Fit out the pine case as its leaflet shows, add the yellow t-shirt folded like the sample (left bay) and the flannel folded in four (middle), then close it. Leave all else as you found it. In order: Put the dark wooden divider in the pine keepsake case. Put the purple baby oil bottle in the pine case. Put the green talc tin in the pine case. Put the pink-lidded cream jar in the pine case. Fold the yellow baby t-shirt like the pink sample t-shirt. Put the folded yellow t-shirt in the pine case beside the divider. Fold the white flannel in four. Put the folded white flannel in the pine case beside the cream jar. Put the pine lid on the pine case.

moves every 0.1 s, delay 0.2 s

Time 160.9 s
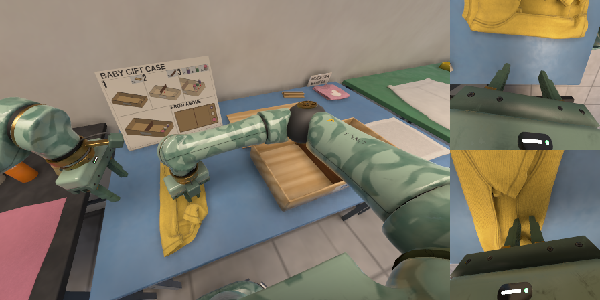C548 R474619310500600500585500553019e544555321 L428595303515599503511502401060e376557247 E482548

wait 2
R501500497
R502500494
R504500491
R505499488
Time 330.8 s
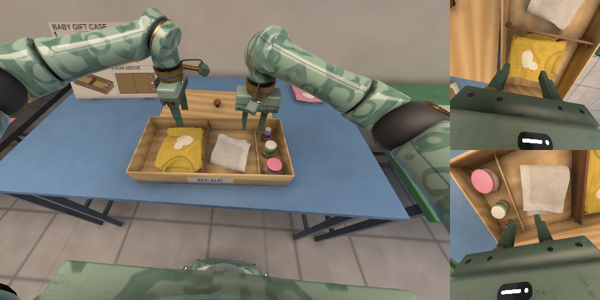C554 R521589338500600500401500511038e579550299 L464587348500600500493500400060e406534305 E504554

hold
hold
R502500498 L500500500500502500500
R504499497 L501500501500506500500
R507499495 L502500502500509500500
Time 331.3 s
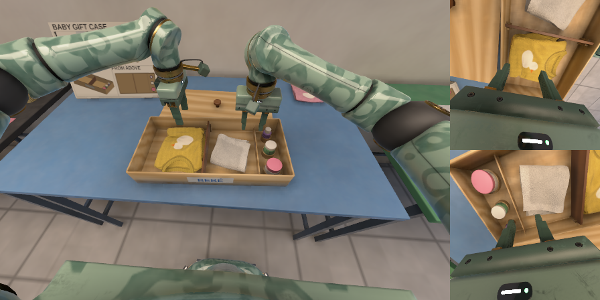C554 R521589338500600500401500511041e579550299 L464587348500600500492500400060e406534305 E504554

R510499494 L503500502500512500500
R512499492 L503501503501515500500
R513499491e513503495 L503502503501516500500
R513499491 L504502503500517501500
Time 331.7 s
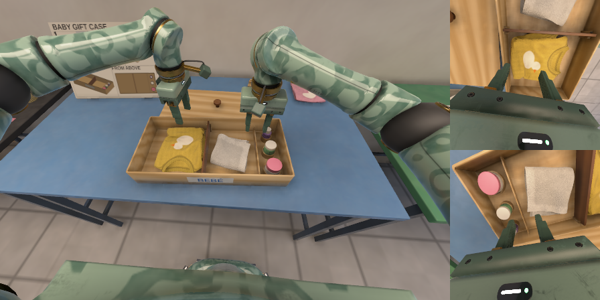C554 R525589336500600500401500511041e583550298 L465587349500600500477500403060e407533306 E504554

R514498492 L504501504500517501500
R514498492 L504501504500517500500
R513498491 L503501504500517500500
R513498491 L503501504500517500500
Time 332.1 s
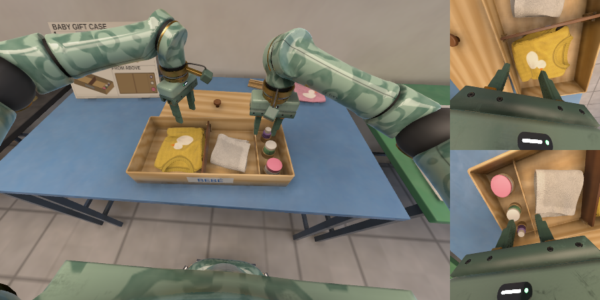C554 R531588332500600500401500511041e589550295 L467588351500600500452500412060e409532307 E504554

R514498491 L504501504500517500500
R513499491 L504501503500516500500
R513499492 L504501503501516500500
R513498492 L503501504501516500500
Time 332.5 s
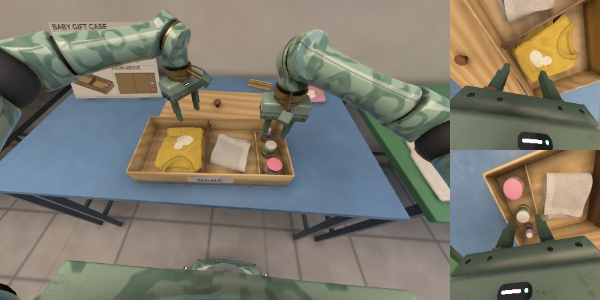C554 R537588329500600500401500511041e596550292 L468589353500600500431500428060e412531308 E504554

R514498491 L503501504500517500500
R513499491 L503501504500517500500
R513499491 L504501504500517500500
R513499491 L504501504500517500500
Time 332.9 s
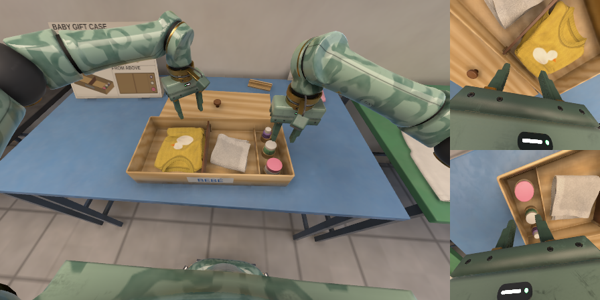C554 R543587325500600500401500511041e602549289 L470589355500600500415500447060e414531308 E504554

R513499491 L503501504500517500500
R513499491 L503501503500517500500
R514498491 L504502503501517500500
R514498491 L504501504501517500500
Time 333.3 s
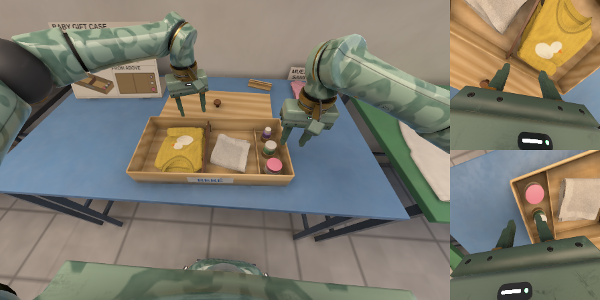C554 R548587321500600500401500511041e607549285 L471590356500600500404500472060e417530309 E504554

R513499492 L503501504500516500500
R511499493 L503501504500514500500
R510499493 L503501503500513500500
R508499494 L502500502500510500500
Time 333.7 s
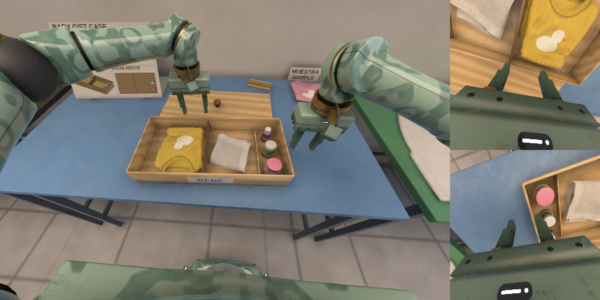C554 R554587318500600500401500511041e612548280 L473591358500600500400500497060e420530310 E504554

R505499496 L501500501500507500500
R502499498
hold
hold
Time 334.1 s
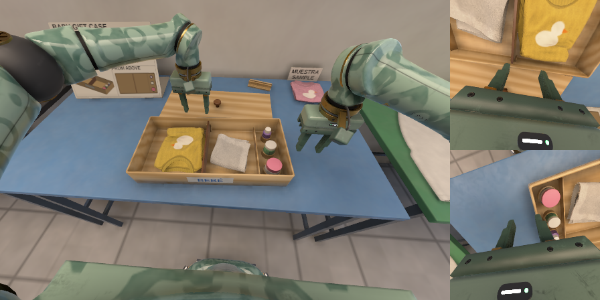C554 R557587316500600500401500511041e615548277 L474591359500600500401500511060e421530310 E504554

hold
B503499500
B506497501
B509495501
B511494501
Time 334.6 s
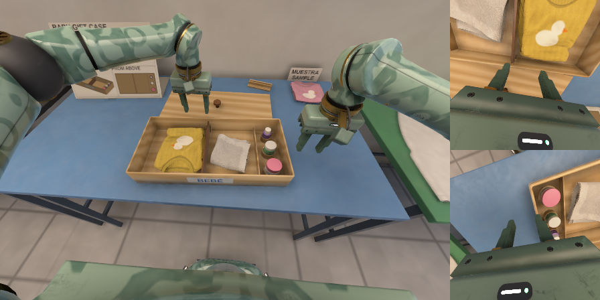C554 R557586316500600500401500511041e616548277 L474591359500600500401500510060e421530310 E504554

B514493501
B517492501
B518491502
B519490502
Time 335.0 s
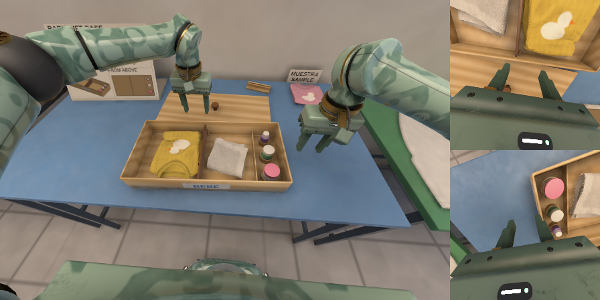C554 R557587316500600500401500511041e615548276 L474591359500600500401500510060e421530310 E504554

B521489502
B522489502
B522490502
B521490501
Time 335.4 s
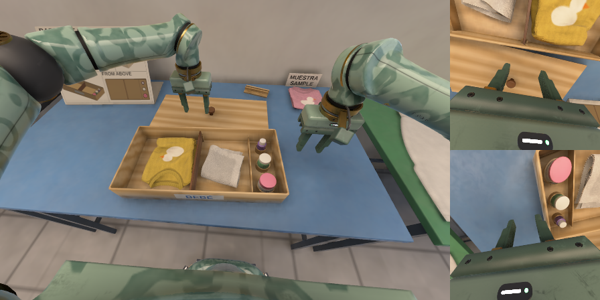C554 R557587316500600500401500511041e615548276 L474591359500600500401500510060e421530309 E504554

B521489501
B520490502
B518491502
B517492501
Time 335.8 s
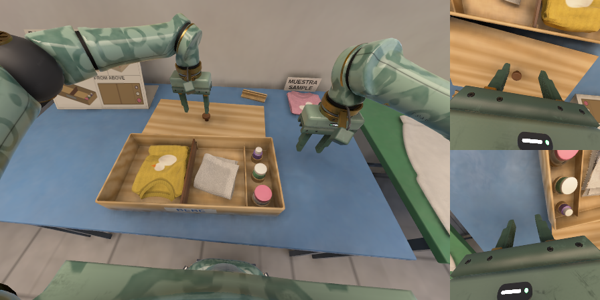C554 R557587316500600500401500511041e615548276 L474591359500600500401500510060e421530309 E504554

B515493501
B512494501
B509495501
B507496501
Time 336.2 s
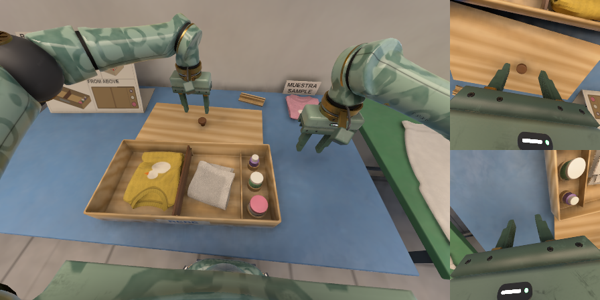C554 R557587316500600500401500511041e615548276 L474591359500600500401500510060e421530310 E504554

R500499499
hold
hold
L500503501
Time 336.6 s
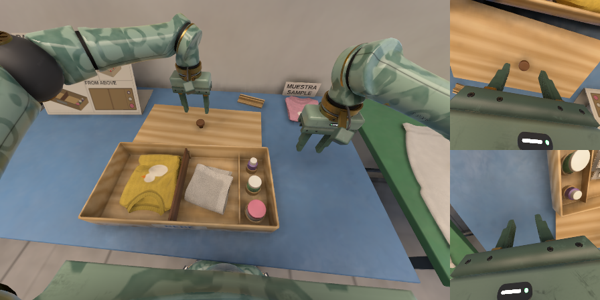C554 R557587316500600500401500511041e615548277 L474592359500600500401500510060e421529310 E504554

L500508504
L500513506
L500516508
L501520510
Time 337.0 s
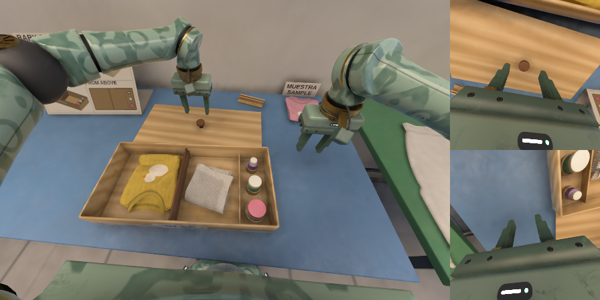C554 R557587316500600500401500511041e615548277 L474594361500600500401500510060e422531310 E504554

L501523511501501500500
L500526508
L500526503
L500524501
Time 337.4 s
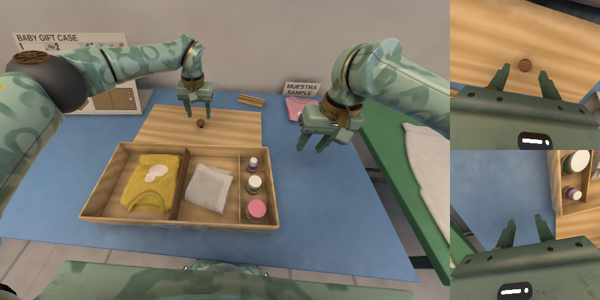C554 R557587316500600500401500511041e616548277 L474604365500600500401500511060e427536311 E504554

L501520500
L500515500
L500510500
L500505500
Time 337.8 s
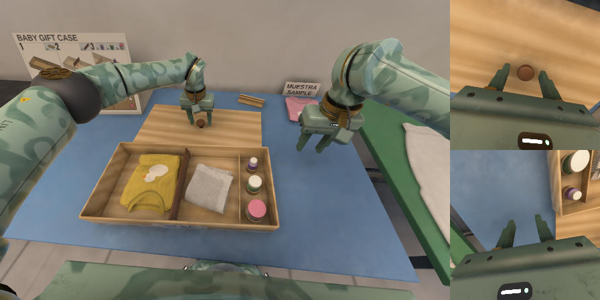C554 R557587316500600500401500511041e616548277 L474614366500600500401500511060e429543311 E504554

hold
hold
L500499500500500500486
L499499501500500500474
hold
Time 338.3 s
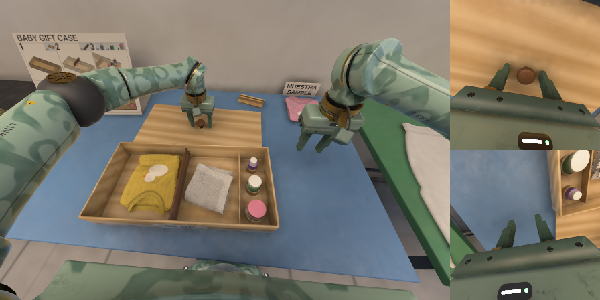C554 R557587316500600500401500511041e616548277 L474616366500600500401500511060e430544311 E504554

hold
L500499500500500500466
hold
hold
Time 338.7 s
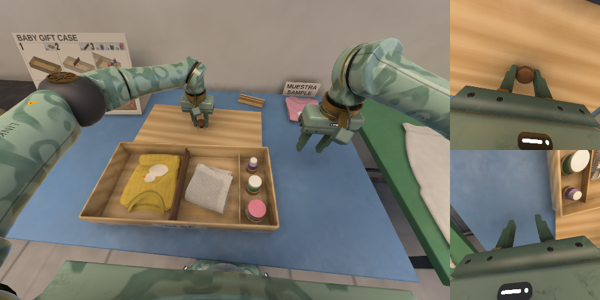C554 R557587316500600500401500511041e616548277 L474616366500600500401500511034e430544311 E504554

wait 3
L500497500
L500494501
L500489503
L501486503
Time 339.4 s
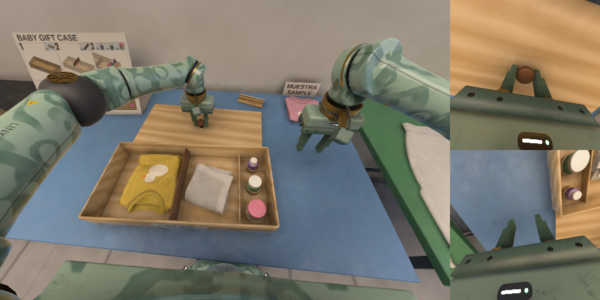C554 R557587316500600500401500511041e616548277 L474615367500600500401500511033e430544311 E504554

L501482501
L500480501
L499480500
L500480500
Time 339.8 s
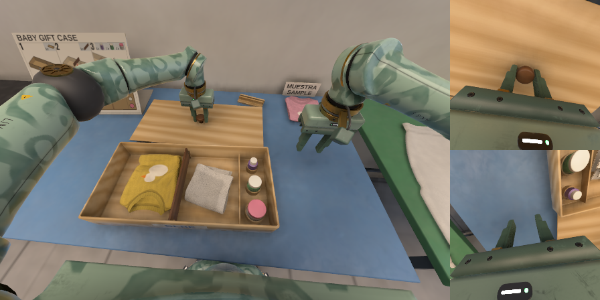C554 R557587316500600500401500511041e616548277 L474609368500600500401500511033e431541312 E504554

L500480500
L500481499
L500481498
L500481498
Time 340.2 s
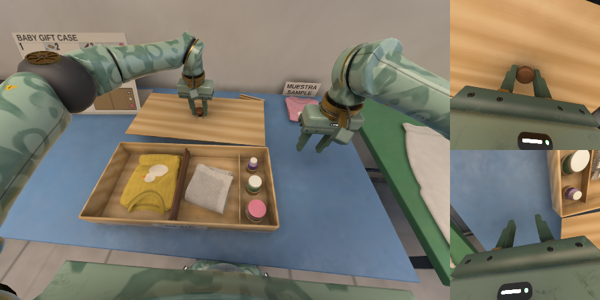C554 R557587316500600500401500511041e616548277 L474601368500600500401500511033e430536312 E504554

L499482498
L499485498
L500488499
L500491499
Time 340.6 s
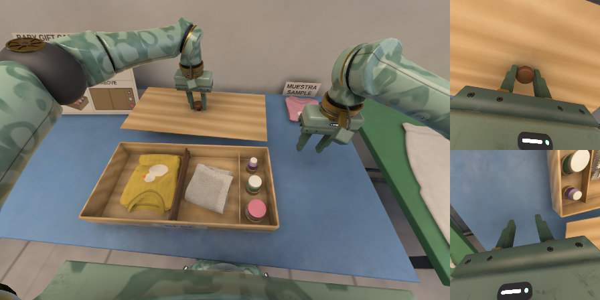C554 R557587316500600500401500511041e616548277 L474594367500600500401500511033e429532312 E504554

hold
L500497499
hold
hold
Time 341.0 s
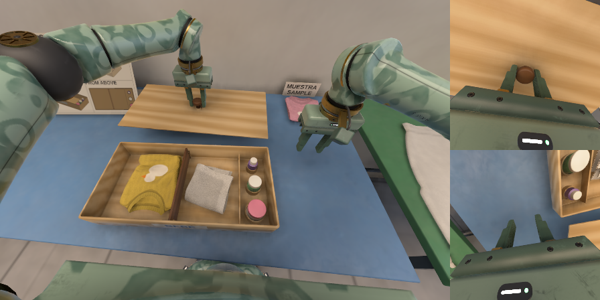C554 R557587316500600500401500511041e616548277 L474591367500600500401500511033e429530311 E504554

L500498495
L500498490
L499498484
L498498478500499500500
L498499473
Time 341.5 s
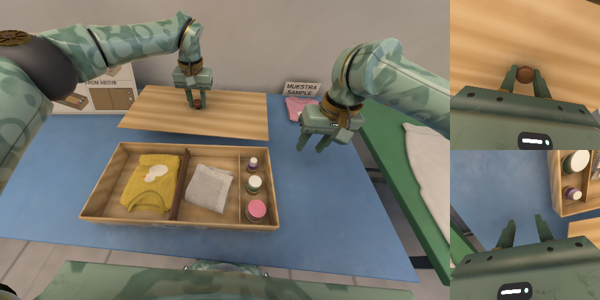C554 R557587316500600500401500511041e616548277 L474591365500600500401500511033e427530311 E504554

L498499470499499499500
L499498470
L499498469499499500500
L499498469
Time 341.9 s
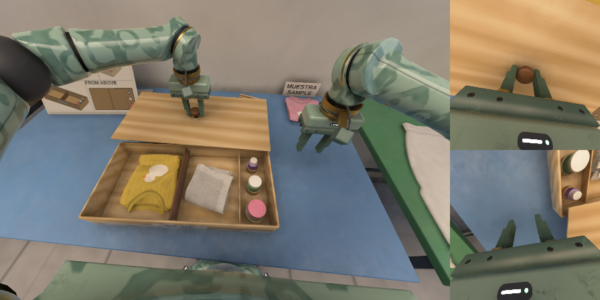C554 R557587316500600500401500511041e616548277 L473591353500600500400500509033e417529309 E504554

L498498469
L498499469500499500500
L498499469
L498498469
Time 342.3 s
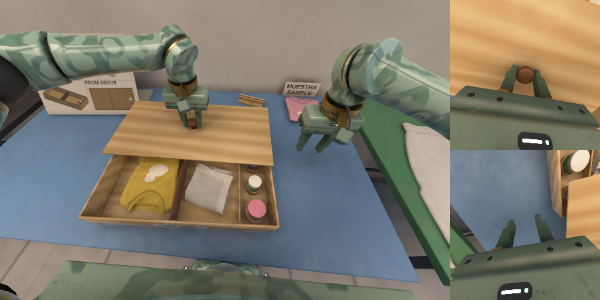C554 R557587316500600500401500511041e616548277 L473591340500600500400500508033e410529307 E504554

L499498469499499500500
L499499469
L498499470
L498499470500500500500
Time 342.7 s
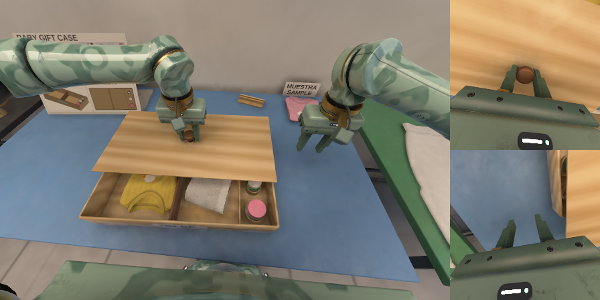C554 R557587316500600500401500511041e616548277 L472591326500600500400500506033e404529304 E504554

L498499469500499500500
L498499469
L499500471499499500500
L499503475
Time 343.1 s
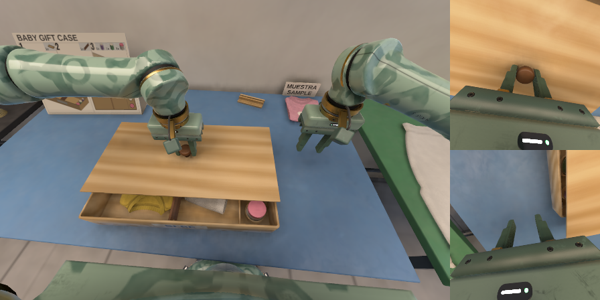C554 R557587316500600500401500511041e616548277 L471591313500600501400500505033e400530302 E504554

L499506479
L500507485
L500505490
L500502495
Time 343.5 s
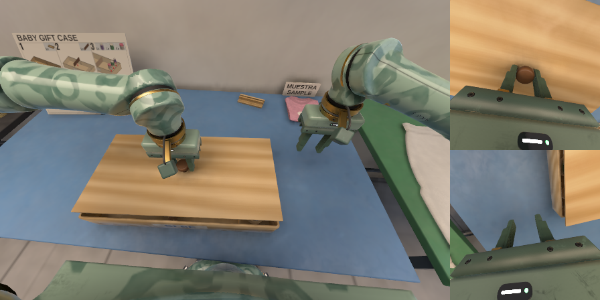C554 R557587316500600500401500511041e616548277 L471594303500600500400500504033e399532302 E504554

hold
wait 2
L500500499
L500502499
L500503499
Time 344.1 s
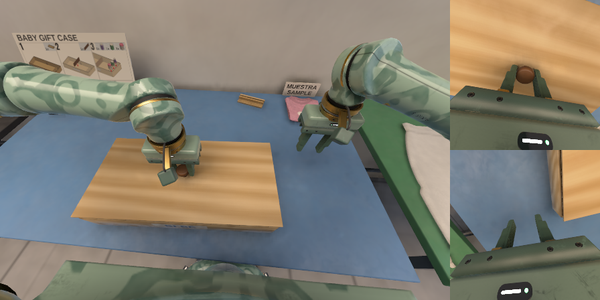C554 R557587316500600500401500511041e616548277 L471595301500600500400500504033e399533302 E504554

L500503500
L500503500
L500503499
L500502499
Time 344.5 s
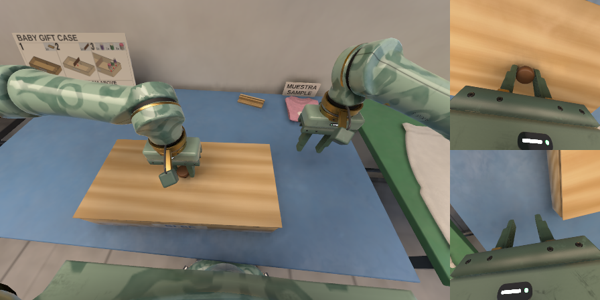C554 R557587316500600500401500511041e616548277 L471597301500600500400500504033e399534302 E504554

L500502499
L500502500
L500501500
L500501499
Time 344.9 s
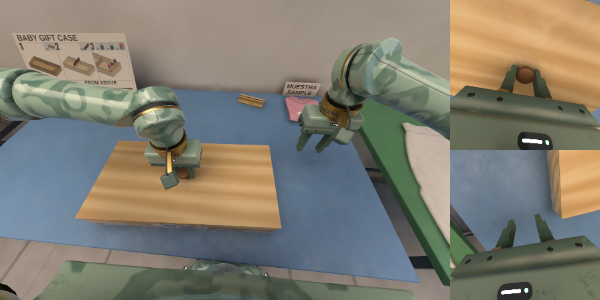C554 R557587316500600500401500511041e616548277 L471599301500600500400500504033e399535302 E504554

L500501499
L500502499
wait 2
L500501499
L500500499500500500512
L500499499
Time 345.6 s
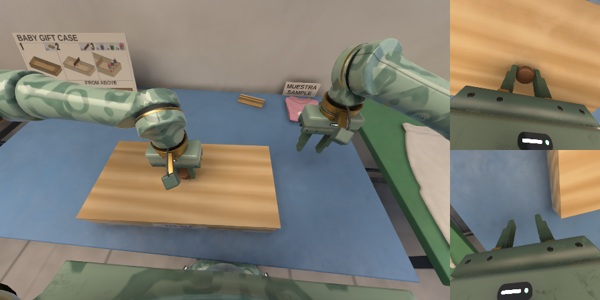C554 R557587316500600500401500511041e616548277 L471599301500600500400500504033e399535302 E504554

hold
hold
L500499500500500499517
hold
L500500499
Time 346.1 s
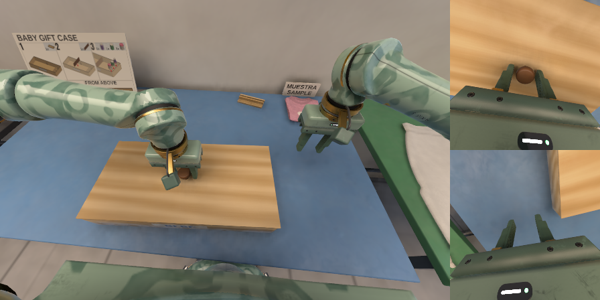C554 R557587316500600500401500511041e616548277 L471599301500600500400500504045e399535302 E504554

hold
hold
hold
L500494499
L500488499500500500505
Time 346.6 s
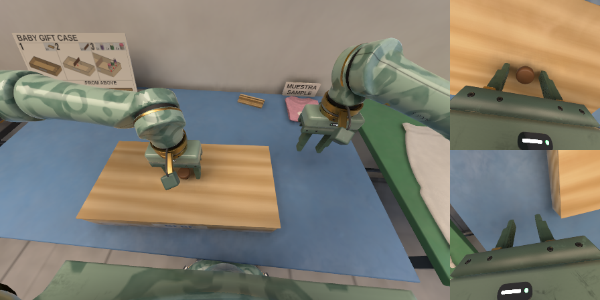C554 R557587316500600500401500511041e616548277 L471599301500600500400500504062e399535302 E504554

L500482500
L499477500500500500503
L496474500
L492474499
